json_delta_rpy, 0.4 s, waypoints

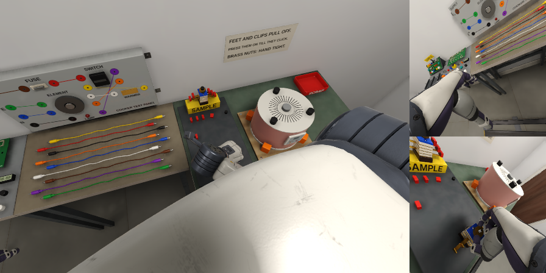R 303 -261 850, 2 -1 -100, 15 -99 1, 10, tips 16 31 106, 18 65 108, 6 45 63, -10 43 56, -22 42 51. L 319 379 933, 0 0 -100, -100 0 0, 96, tips 15 12 123, 21 -106 124, 4 -106 125, -13 -107 122, -28 -104 102. Base. Head -34 60. Camera 105 -38 1524, 41 -28 -87, -56 -83 0

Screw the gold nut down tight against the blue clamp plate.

{"right": {"position": {"x": 0.4, "y": 2.8, "z": -0.1}, "rotation": {"roll": 0.2, "pitch": 0.3, "yaw": 0.2}, "grip": 0.16, "thumb": {"thumb_x": -1.1, "thumb_y": -5.1, "thumb_z": 1.9}, "index": {"index_x": -0.6, "index_y": 4.4, "index_z": 0.3}, "middle": {"middle_x": 0.0, "middle_y": 0.0, "middle_z": -0.1}, "ring": {"ring_x": -0.2, "ring_y": 0.3, "ring_z": -0.3}, "little": {"little_x": 0.4, "little_y": -0.1, "little_z": 0.0}}, "left": {"position": {"x": 0.5, "y": 0.5, "z": -0.6}}, "base": {"forward": 0.0, "left": -0.1, "turn_left": 0.0}, "head": {"pan": -0.1, "tilt": -0.1}}
